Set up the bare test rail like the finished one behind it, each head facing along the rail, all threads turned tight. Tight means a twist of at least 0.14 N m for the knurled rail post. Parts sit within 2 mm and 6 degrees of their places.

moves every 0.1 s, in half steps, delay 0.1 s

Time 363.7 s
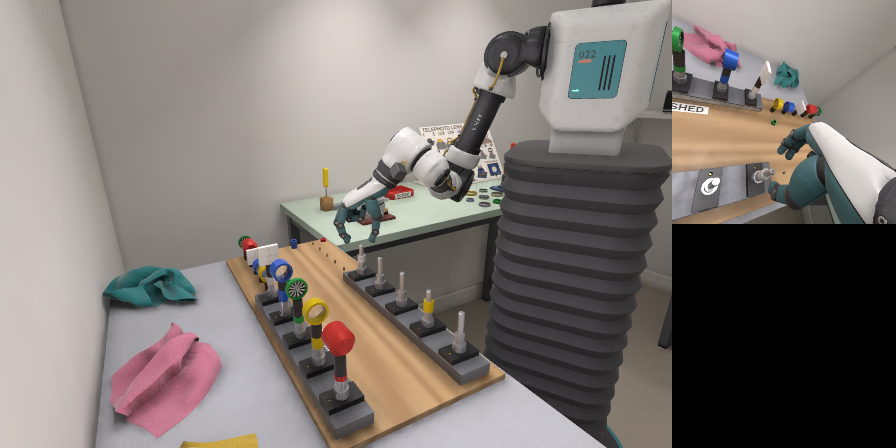C519 R509581457500600500401500517040t515519624i524574625m506575625r490540566l479539560e578565512

R443494573500538500500
R430496590500546500500
R421496602502550499500
R419498607502554499500
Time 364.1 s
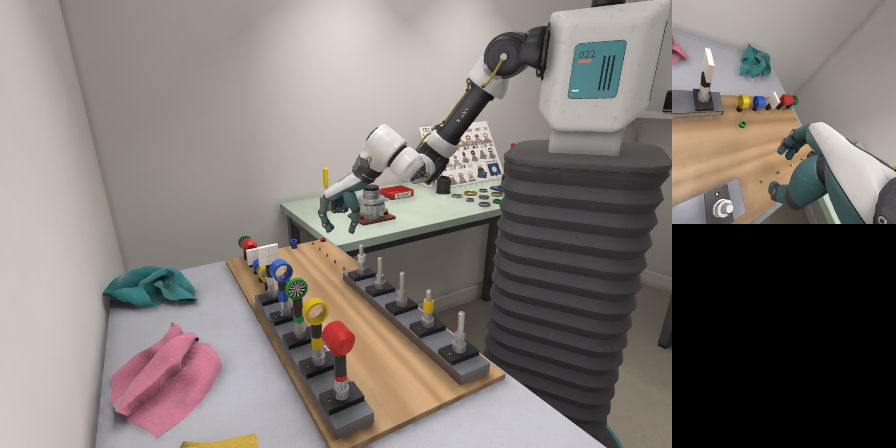C519 R498581472500600500410500543040t515519624i524574625m506575625r490540566l479539560e564555526

R419506607501556502500
R419520607501556502500
R417538608501556502500
R420556603500552500500
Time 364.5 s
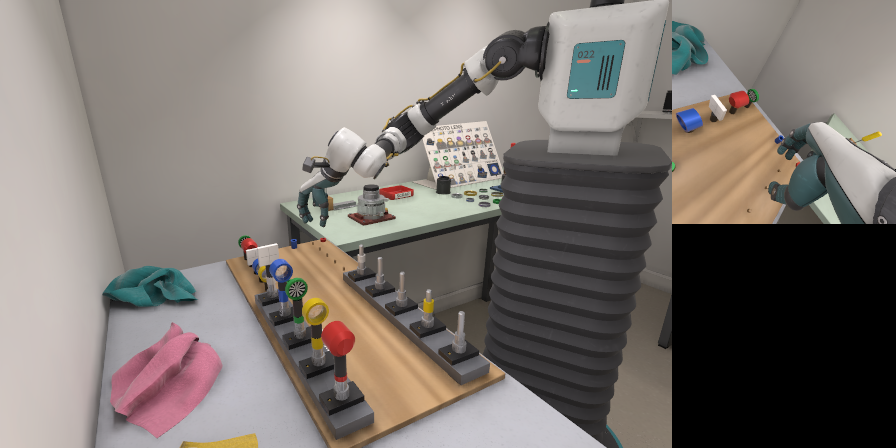C519 R481584494500600500432500573040t515519624i524574625m506575625r490540566l479539560e548534540

R430566590500546500500
R445564572500536500500
R463552551501526502500
R479532531501516502500
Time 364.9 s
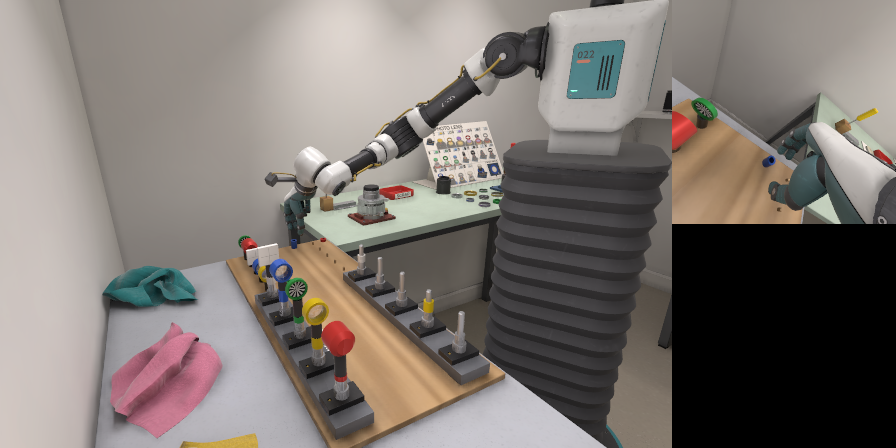C519 R467596512501600499457501590040t515519624i524574625m506575625r490540566l479539560e547537534

R492516513503508501500
R498506505
R502502499501502502500
R502498499
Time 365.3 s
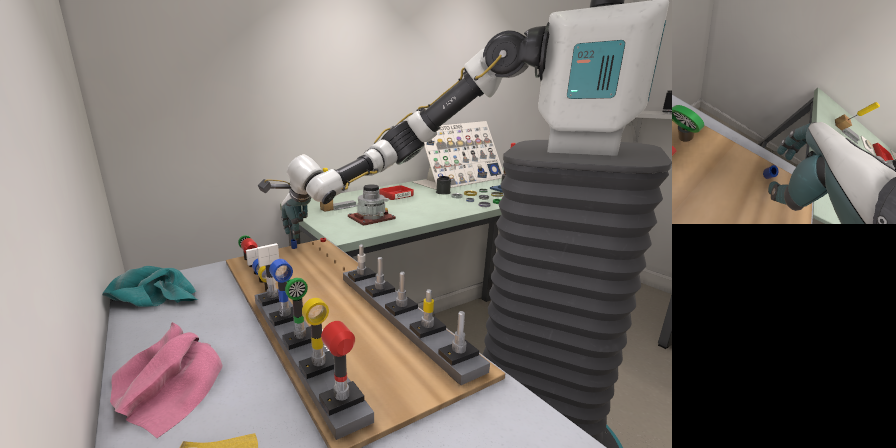C519 R465600515500600500462500592040t515519624i524574625m506575625r490540566l479539560e547540529

R502496499500500500500
hold
hold
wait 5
R501504497t500505500i500495500m500495500
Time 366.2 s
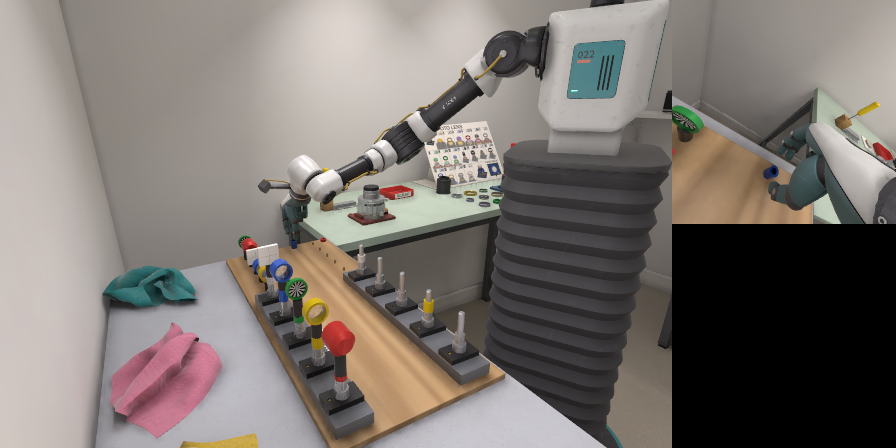C519 R465600515500600500462500593040t515519624i524574625m506575625r490540566l479539560e547540529

R503512497
R503522497i500495500m500495500
R504528499t500504500i500495500m500495500
R504526499t500504500i500495500m500495500
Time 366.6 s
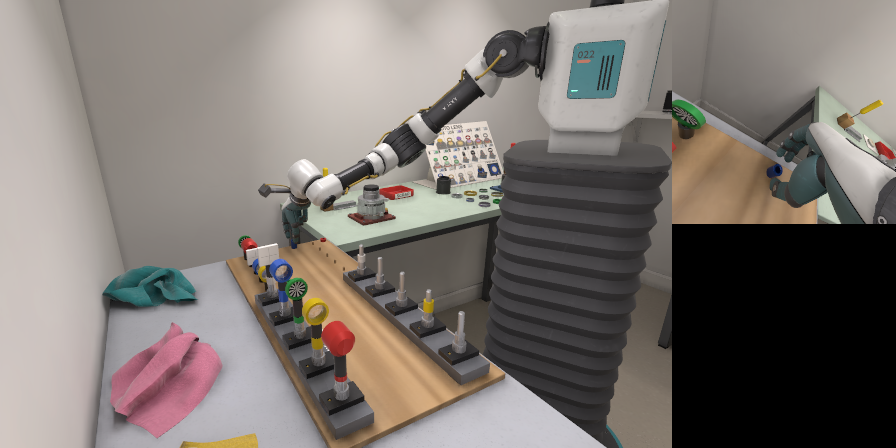C519 R465604515500600500462500593030t515524624i524569625m506569625r490540566l479539560e547541527

R502516499i500495500m500495500
R502506499t500504500i500495500m500495500
R502500499t500504500i500495500m500495500
Rt500504500i500495500m500495500
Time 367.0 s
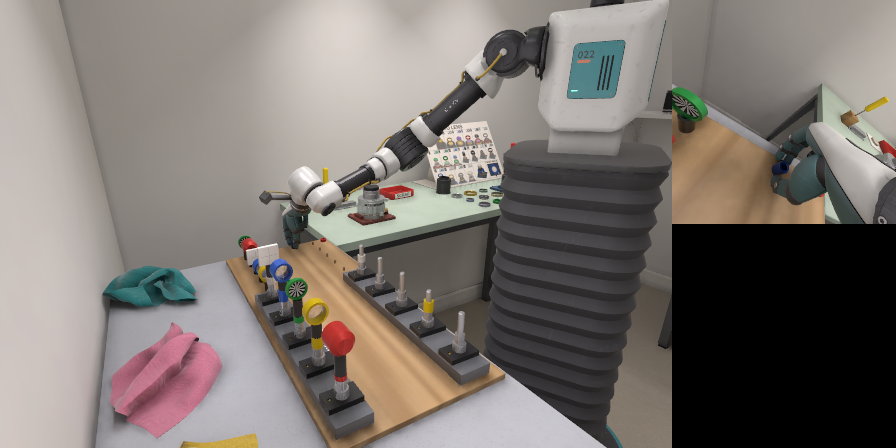C519 R465608515500600500462500593020t515528624i524563625m506563625r490540566l479539560e548544524

Rt500504500i500495500m500495500
Rt500504500i500495500m501495500
Rt500499500i500494500m501497500
Rt500502500i500499500m500499500
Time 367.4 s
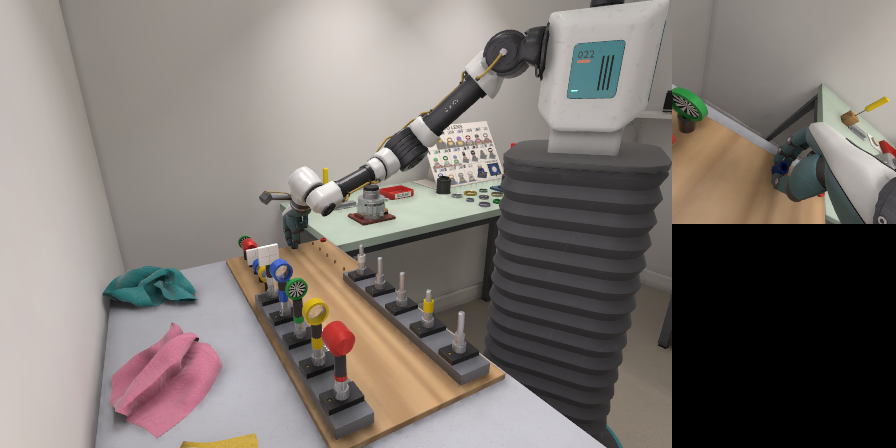C519 R465608515500600500462500593012t515531625i524557626m506558626r490540566l479539560e548544524

Rt501508498i499498499m499497498r500500499l500500499
Rt501515496i499497498m499495497r500500497l500500497
Ri499495498m500494497
Rt501513496i499493497m500493497r500500497
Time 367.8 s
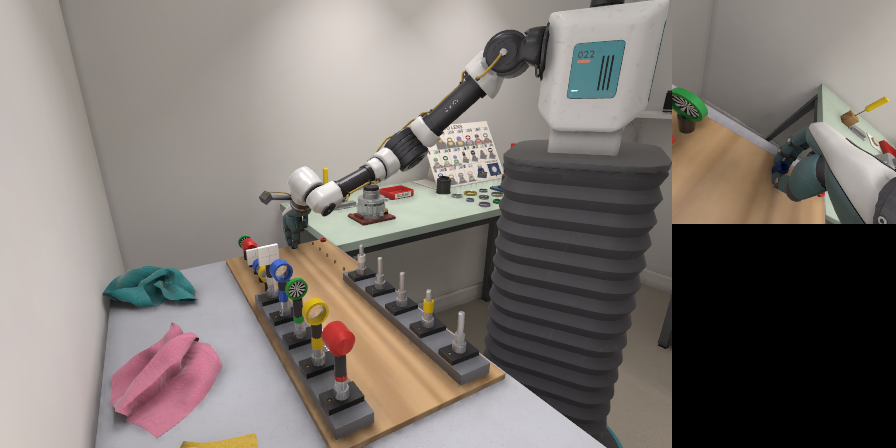C519 R465608515500600500462500593011t515532624i524557626m506558625r490540565l479539559e548544524

Rr500500497l501501498
Rt501513496l501501498
Ri498494498r500500497l501501498
Rt501514496r500500497l500500498
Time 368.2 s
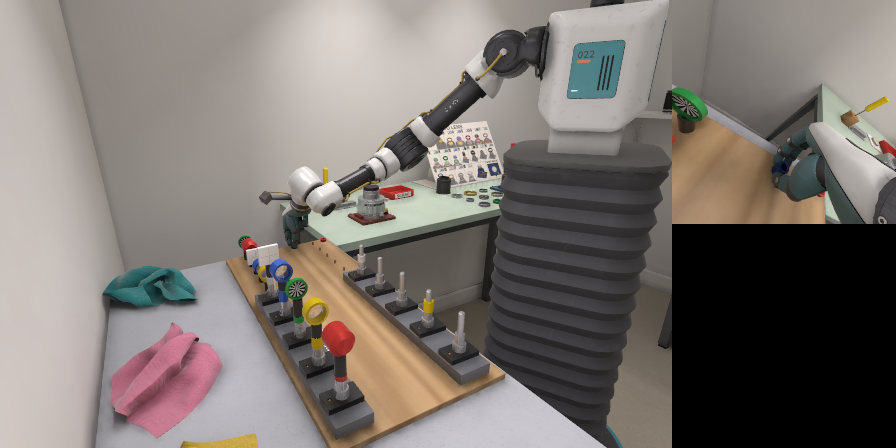C519 R465608515500600500462500593009t515532624i524556625m506558625r490540561l479540555e548544524

Rl500500498
R504494499i498493498m500492497r500501497l500500498
Rl500500498
Rl500501498
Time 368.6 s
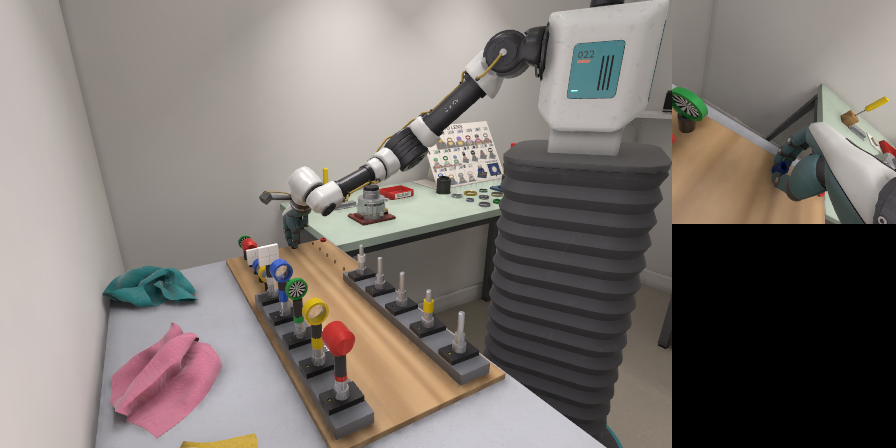C519 R465607515500600500462500593010t515533624i524557626m507558626r491541558l479541553e548544524

hold
Rt501515495m499492496r499501499l500501499
R504490499
R506480494500496500500
R516460479500486500500
